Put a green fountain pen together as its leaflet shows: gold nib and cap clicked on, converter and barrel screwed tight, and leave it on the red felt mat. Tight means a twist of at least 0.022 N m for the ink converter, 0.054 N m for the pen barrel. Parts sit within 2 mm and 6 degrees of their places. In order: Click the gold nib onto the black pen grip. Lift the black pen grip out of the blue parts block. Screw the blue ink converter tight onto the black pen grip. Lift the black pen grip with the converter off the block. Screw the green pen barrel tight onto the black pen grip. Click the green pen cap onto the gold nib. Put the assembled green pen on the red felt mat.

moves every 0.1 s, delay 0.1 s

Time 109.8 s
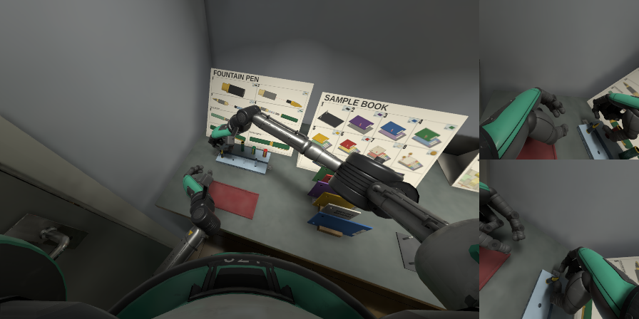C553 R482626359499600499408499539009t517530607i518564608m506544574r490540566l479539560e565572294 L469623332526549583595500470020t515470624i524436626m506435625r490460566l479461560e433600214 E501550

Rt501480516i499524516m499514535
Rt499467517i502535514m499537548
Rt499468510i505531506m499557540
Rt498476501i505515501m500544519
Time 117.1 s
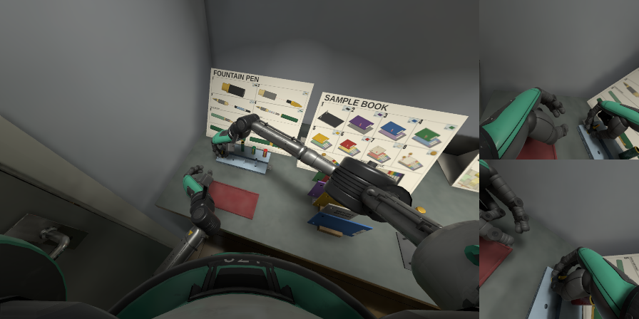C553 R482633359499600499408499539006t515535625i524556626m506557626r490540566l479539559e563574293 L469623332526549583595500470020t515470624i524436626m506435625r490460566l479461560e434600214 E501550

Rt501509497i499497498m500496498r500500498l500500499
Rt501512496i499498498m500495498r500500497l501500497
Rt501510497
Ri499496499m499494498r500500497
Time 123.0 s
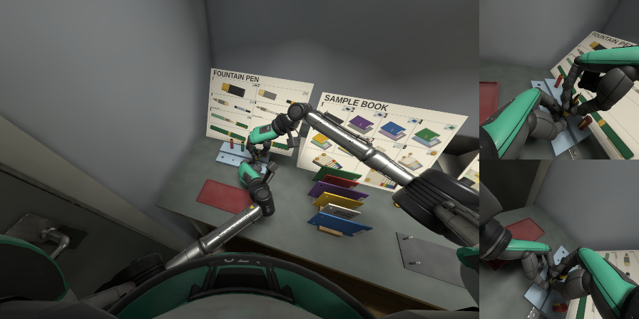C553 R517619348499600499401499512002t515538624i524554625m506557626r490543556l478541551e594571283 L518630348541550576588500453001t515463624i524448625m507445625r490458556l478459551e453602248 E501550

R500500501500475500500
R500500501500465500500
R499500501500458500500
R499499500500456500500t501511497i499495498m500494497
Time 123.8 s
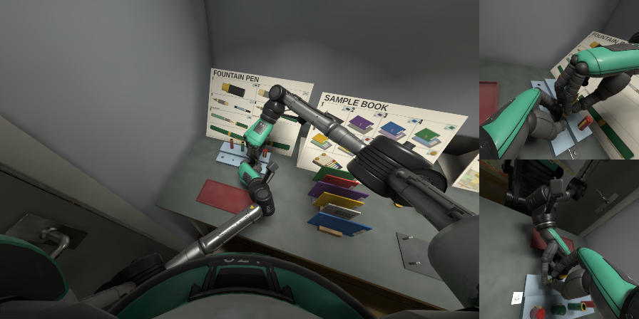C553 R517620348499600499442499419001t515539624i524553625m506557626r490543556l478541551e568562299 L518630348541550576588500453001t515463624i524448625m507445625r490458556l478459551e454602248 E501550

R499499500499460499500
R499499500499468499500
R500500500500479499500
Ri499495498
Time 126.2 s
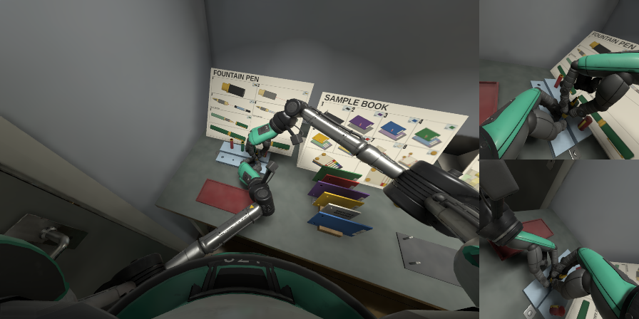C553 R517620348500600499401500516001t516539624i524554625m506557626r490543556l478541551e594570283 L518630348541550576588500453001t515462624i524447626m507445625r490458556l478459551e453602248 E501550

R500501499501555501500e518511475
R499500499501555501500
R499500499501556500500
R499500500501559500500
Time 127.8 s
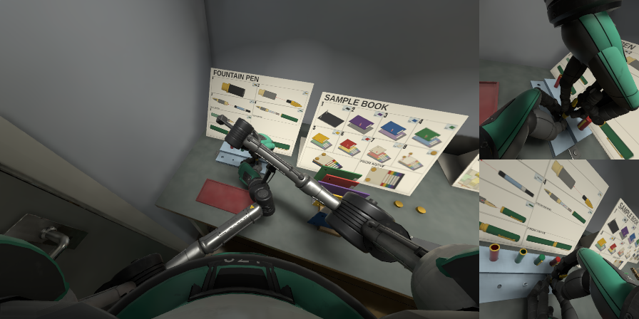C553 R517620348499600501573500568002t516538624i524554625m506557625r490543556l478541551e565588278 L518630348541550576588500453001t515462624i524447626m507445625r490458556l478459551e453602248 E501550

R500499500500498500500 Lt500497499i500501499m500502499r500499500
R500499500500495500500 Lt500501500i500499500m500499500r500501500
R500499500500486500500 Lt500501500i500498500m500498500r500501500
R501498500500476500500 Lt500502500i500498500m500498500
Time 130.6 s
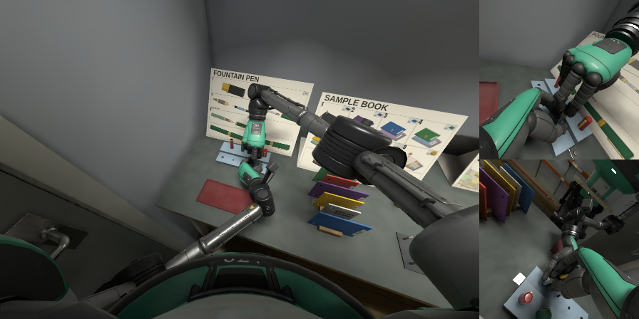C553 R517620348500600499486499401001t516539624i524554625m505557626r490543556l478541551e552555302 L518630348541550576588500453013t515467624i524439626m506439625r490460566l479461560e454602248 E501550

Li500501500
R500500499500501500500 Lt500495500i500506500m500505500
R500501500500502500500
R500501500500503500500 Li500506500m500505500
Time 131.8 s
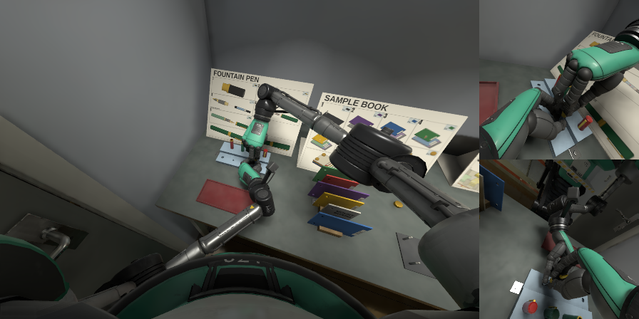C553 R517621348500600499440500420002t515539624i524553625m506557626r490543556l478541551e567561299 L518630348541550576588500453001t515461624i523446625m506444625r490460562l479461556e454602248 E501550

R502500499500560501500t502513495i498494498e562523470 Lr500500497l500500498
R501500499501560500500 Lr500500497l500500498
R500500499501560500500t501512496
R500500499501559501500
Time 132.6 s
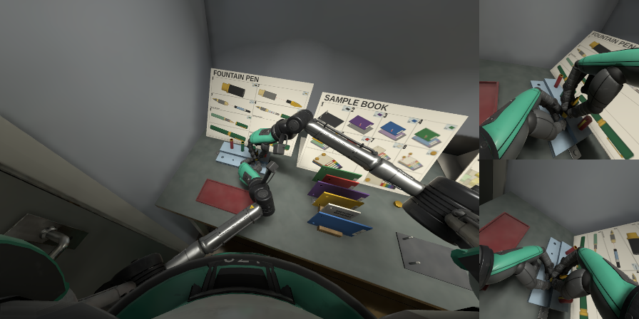C553 R517620348499600499422500562001t516539624i524554625m506557625r490543556l478541551e599573277 L518630348541550576588500453001t515462624i524447626m506445625r490459557l479459551e453602248 E501550

R499500500501557500500 Lm500506497r500498499l500499499
R499500500501559500500
R499500500500560500500
R499500500500560499500
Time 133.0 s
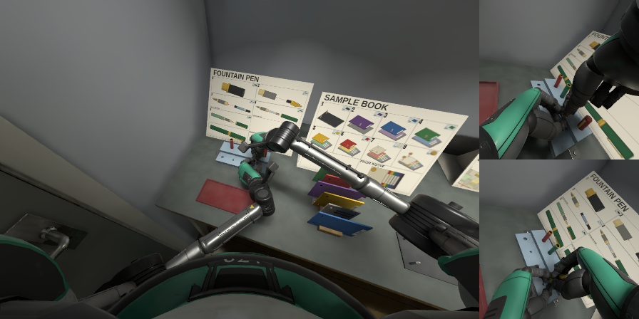C553 R517620348497600500491500600001t516539624i524553625m506556625r490543556l478541551e590582274 L518630348541550576588500453001t515462624i524447626m506445625r490458556l478458551e453602248 E501550

R499500501500560499500
R500500500500557498500
R500500499500547498500
R499500499500533498500e466500509
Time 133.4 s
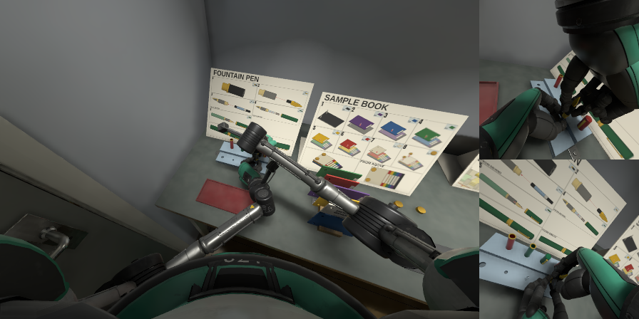C553 R517620348498600501562500578001t516539624i523553625m506556625r490543556l478541551e570589277 L518630348541550576588500453001t515462624i524447625m506445625r490457556l478458551e454602248 E501550

R499500500499517499500t501512496i499495498m500493497
R500499500t501509497i499497499m500495498
hold
hold
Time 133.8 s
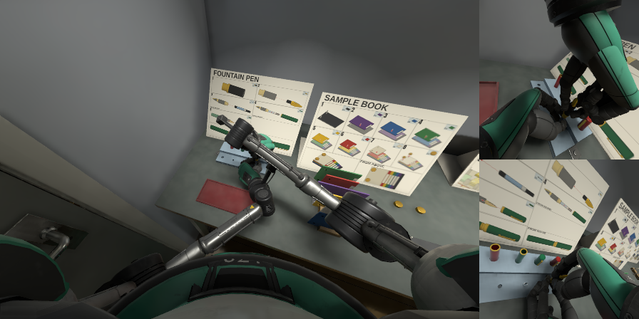C553 R517620348499600500573501568002t516539624i524554625m506557625r490543556l478541551e565588278 L518630348541550576588500453001t515462624i524447625m506445625r490457556l478458551e454602248 E501550

R500500500500498500500 Lt501488496i498505498m500505498
R500500500500496500500 Lt500494498i499502499m500502499
R500499500500487500500 Lt500501500i500499500m500499500
R501498500500477500500 Lt500501500
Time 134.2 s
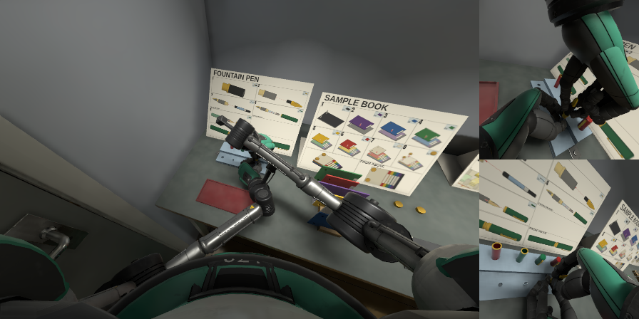C553 R517620348499600500568500574002t516539624i523554625m506557626r490543556l478541551e567588278 L518630348541550576588500453003t515463624i524447626m506444625r490457556l478458551e454602248 E501550

R501499500500463500500t500509497i499495498m500494497 Lt500502500i500499500m500498500
R501499499500453500500t500511496i499494498m500493497e548491491 Lt500502500i500498500m500498500
R500500499500447500500t500512496 Lt500503500i500497500m500496500
R500499499499445501500i498494498m500492497 Li500497500m500498500
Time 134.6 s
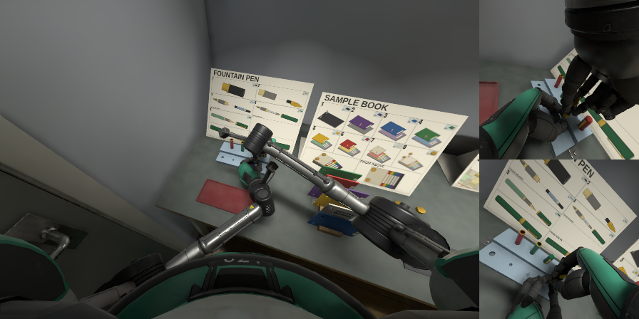C553 R517620348500600500524500597001t516539624i524553625m506557625r490543556l478541551e579587276 L518630348541550576588500453007t515465624i524445626m506442625r490457556l478458551e453602248 E501550

R500499499499445501500t501513495 Lt500501500i500495500r500501502l500501502
R501499500500446501500 Lm500499500r500501504l500501503
R501500500500446501500m500492496 Lr500503505l501502506
R501499501499445501500 Lr500501506l500500504
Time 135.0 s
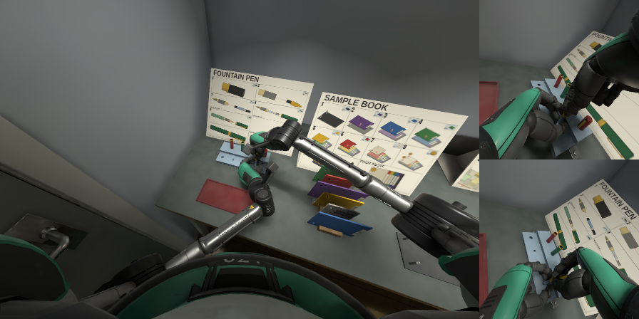C553 R517620348500600500450500587001t516539624i523553625m506557626r490543556l478541551e595579274 L518630348541550576588500453012t515467624i524440626m506440625r490459559l478459553e453603248 E501550

R500499501499445501500 Lm500499501l500500502
R500499501499446502500 Lr500499503l500500502
R500499501499446502500 Lr500500502
R499498501499445501500 Lr500500502
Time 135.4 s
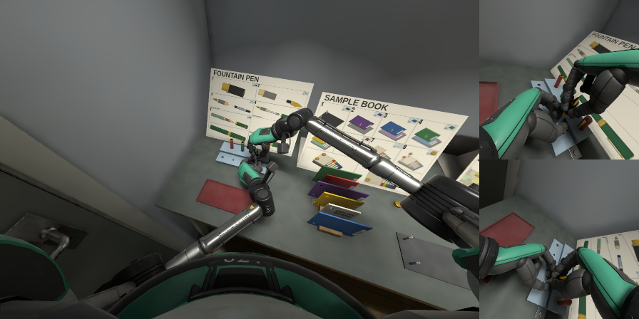C553 R517620348500600500404500529001t516539624i523553625m506557626r490543556l478541551e597571280 L518630348541550576588500453013t515467624i524439626m506439626r490459564l478460557e453602248 E501550

R499499500499445500500 Ll500500502
R499499500499445500500
R499499500499445500500
R499499500499445500500 Ll501501501
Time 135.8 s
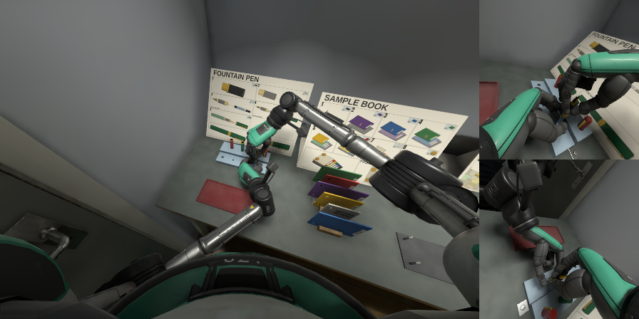C553 R517620348499600500415499447001t516539624i523553625m506557626r490543556l478541551e579566294 L518630348541550576588500453013t515467624i524439626m506439626r490459566l478460559e453602248 E501550

R499499500499446499500
R499499500499447499500
R499499500499456499500
R499499499499467499500
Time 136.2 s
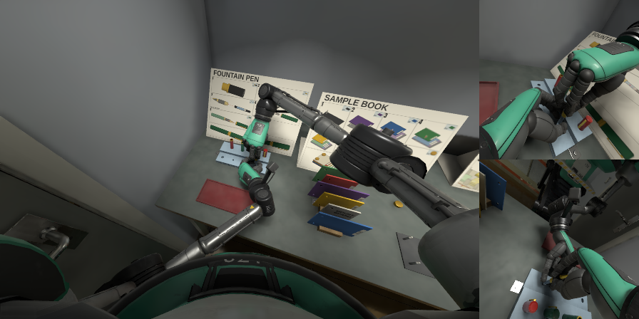C553 R517620348498600499470499405001t516539624i523553625m506557626r490543556l478541551e558557302 L518630348541550576588500453013t515467624i524439626m506439626r490459566l479461560e454602248 E501550

R500499499500482498500
hold
R501500500500499499500t501508498i499495498m500493497
hold
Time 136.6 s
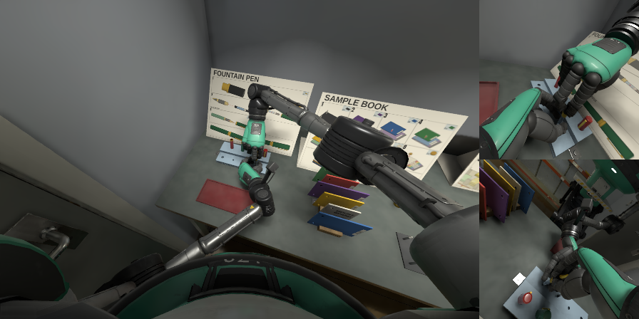C553 R517620348500600499486499401001t516539624i523553625m506557626r490543556l478541551e552556302 L518630348541550576588500453013t515467624i524439626m506439626r490459566l479461560e453602248 E501550

hold
Rt501509497i499496498
R500499500500501500500 Lt500496500i500506500m500506500
R500500500500502500500
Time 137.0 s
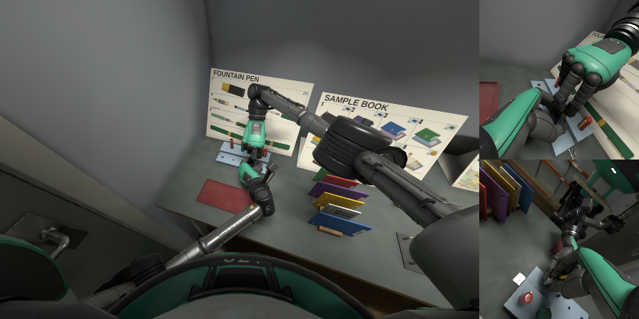C553 R517620348500600499486499401001t516538624i524553625m506556626r490543556l478541551e552555302 L518630348541550576588500453011t515466624i524440626m506440626r490459566l479461560e454603248 E501550

R500501500500503500500 Lt500496500i500506499m500506499
R500501499500504500500 Lt500496500i500507499m500506499
R500500500500504500500 Lt500499500i500502500m500502499
R500500500500504500500 Lt501494498i499503499m500504498r500500499l500500499
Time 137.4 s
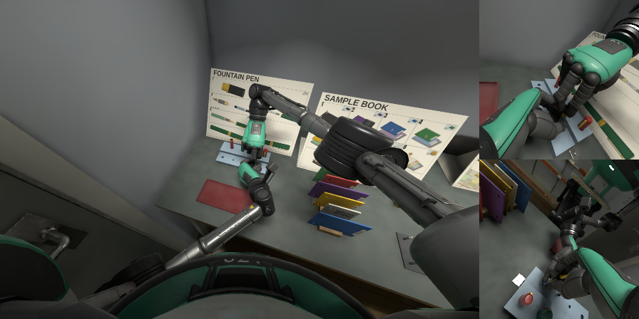C553 R517621348500600499481499402001t516539624i524553625m506556626r490543556l478541551e553556302 L518630348541550576588500453003t515464625i525446626m506445626r490459566l479461560e453603248 E501550

R500500500500509500500 Lt502488496i498504498m500505497r500500497l500500497
R500500499500519500500e524506498 Lt502486494i498506497m500507496l501500497
R501500499501533500500 Lt502487495r500500497
R501500499501546500500 Li498507498m499508497r500500497l501499497
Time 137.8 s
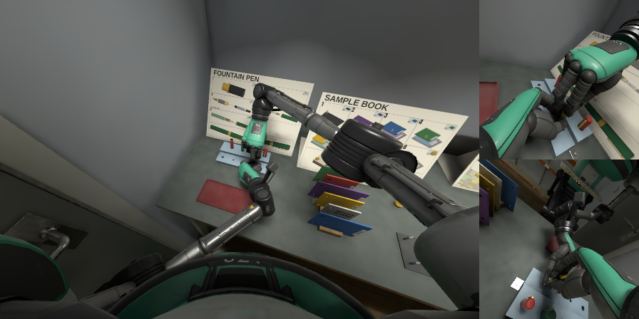C553 R517620348500600499457500410001t516539624i524553625m506557626r490543556l478541551e562558301 L518630348541550576588500453001t515462624i524447625m507445625r490460563l479461557e454602248 E501550

R502500500500556501500t501511496i499495498m500492496
R502500499500560501500t501512496 Lr500500497
R501500499500560501500t501513495i498494498m500491496e556519466 Li499507497r500500497l500500498
R500500499501560500500
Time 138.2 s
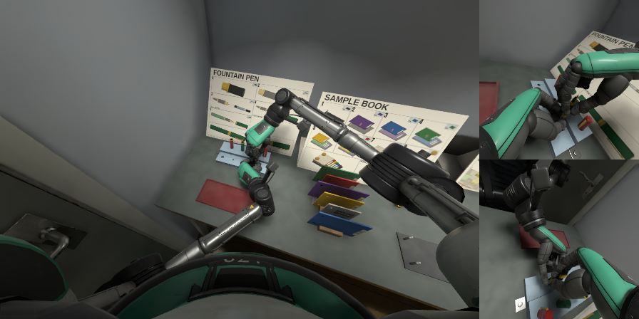C553 R517620348500600499405500468001t516539624i524553625m506557626r490543556l478541551e584568291 L518630348541550576588500453001t515462624i523447626m506445626r490460560l479460554e453602248 E501550

R500500499501559501500 Lr500499497l500500498
R500501498501557501500
R500500498501555501500e522511473
R499500499501554501500 Lm500508496r499499499l500499499
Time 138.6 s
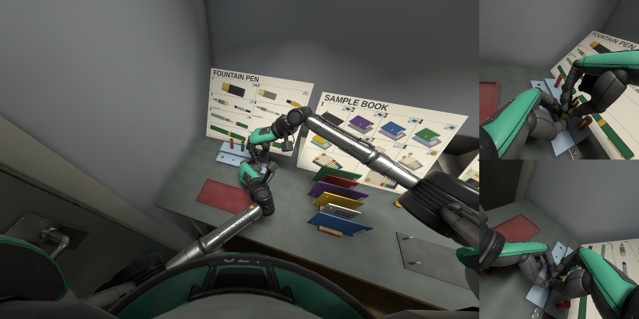C553 R517620348500600499411500545001t516539624i524553625m506557626r490543556l478541551e598571279 L518630348541550576588500453001t515462624i524447625m506445626r490459557l479460552e453602248 E501550

R499500499501555500500
R499500500500557500500
R499500500501559500500 Lr500498499l500499499
R499500500501560500500
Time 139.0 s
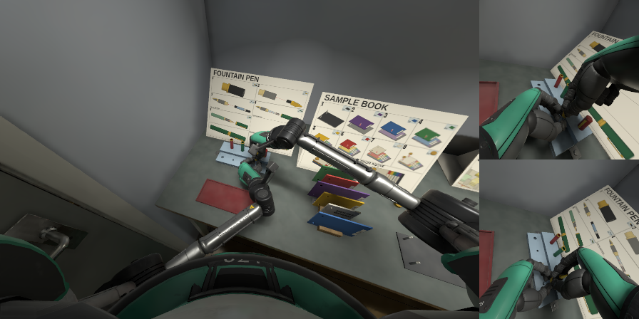C553 R517620348498600499468500595001t516539624i524553625m506557626r490543556l478541551e595579274 L518630348541550576588500453001t515462624i524447625m507445625r490458556l478459551e453602248 E501550

R499500500501560499500
R499500501500560499500
R500500501500557499500
R500500500500548499500e452506511
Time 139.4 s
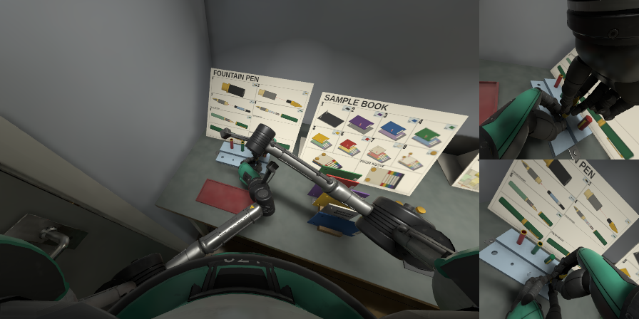C553 R517620348497600501548501588001t516539624i524553625m506556626r490543556l478541551e575588276 L518630348541550576588500453001t515462624i524447625m507445625r490457556l478458551e454602248 E501550

R499500499500535498500
R500500499499519498500
hold
hold
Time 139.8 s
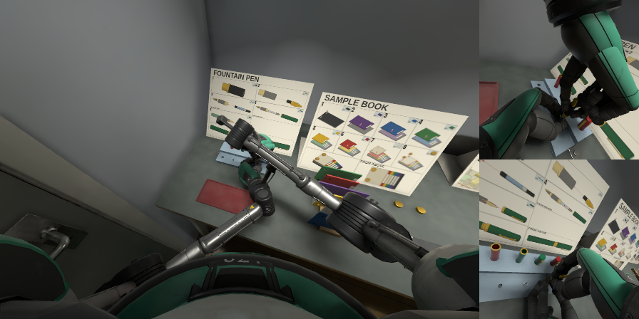C553 R517621348499600500573500568001t516539624i524553625m506556626r490543556l478541551e566588278 L518630348541550576588500453001t515462624i524447625m507445625r490457556l478458551e454602248 E501550

Rt501509498i499497499m500493497 Lt502487496i498505498m499507497
R500500500500498500500t501509497 Lt501494498i499502499m499503498
R499500500500495500500 Lt500500499i501500500m501500500
R500499500500487500500 Lt500501500i501499500m500499500
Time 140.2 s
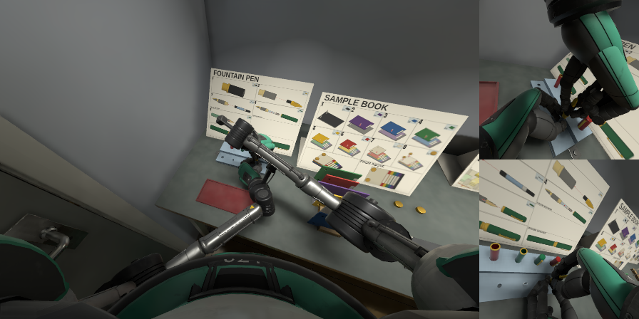C553 R517621348499600500572500569002t516538624i524553625m506556626r490543556l478541551e566588278 L518630348541550576588500453002t515463624i524447625m506445625r490457556l478458551e454602248 E501550

R500498500500477500500 Lt500502500i500498500m500498500
R501499500500464500500 Lt500502500i500498500m500498500
R501500499500453500500e548491491 Lt500503500i500497500m500496500
R501500499499447501500t501510497i499495498m499492496 Lt500502500i500497500
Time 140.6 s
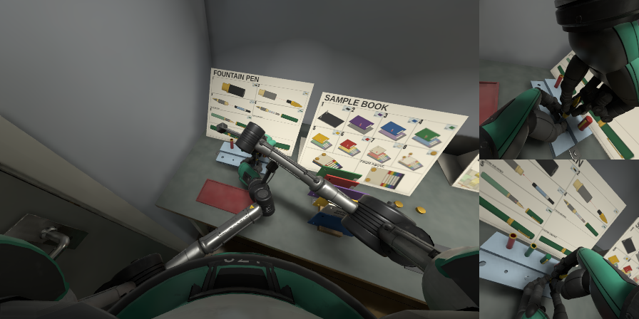C553 R517620348500600500533500595002t516539624i524553625m506557626r490543556l478541551e579587276 L518630348541550576588500453008t515466624i524444625m507442625r490457556l478458551e454603248 E501550

R500499499499445501500t501512496 Lt501500500m500498500
R500499500500445501500t501513495i499494498m499491495 Li500497500m500498500r500502504l500501504
R500499500500445501500t500513495m500493496 Lt500500501i500497500m500499500r500501503l500501503
R501499500499446501500i498494497 Lr500502507l501502506
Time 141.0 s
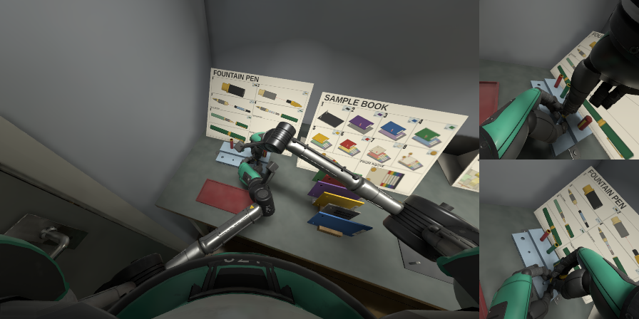C553 R517620348500600500467500594000t517539624i524553625m505556625r490543556l478541551e592581274 L518630348541550576588500453011t515466624i524441625m507439625r490458558l478459552e453603248 E501550

R501498501499446501500m501493497 Li499499500r500501504l501501503
R501499501499446502500 Lr500500504
R500499502499446502500 Lr500500502l500500502
R500499501499445501500 Lr500500502
